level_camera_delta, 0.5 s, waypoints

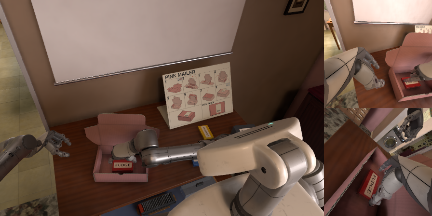R -125 934 628, -2 97 24, -100 -2 -3, 67, tips 9 -6 134, 17 106 135, 7 49 67, -11 46 60. L -341 814 603, 63 77 11, 17 0 -98, 23, tips 14 -23 134, 17 -78 136, 7 -47 80, -11 -43 71. Base. Camera 1745, 4 68 73, 100 -6 0

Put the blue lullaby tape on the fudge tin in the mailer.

R568442507500529500506t500497499i500506499m500499511r500497510 L500500500500500500501t500500500i500500500m500500500r500499499 B500500500
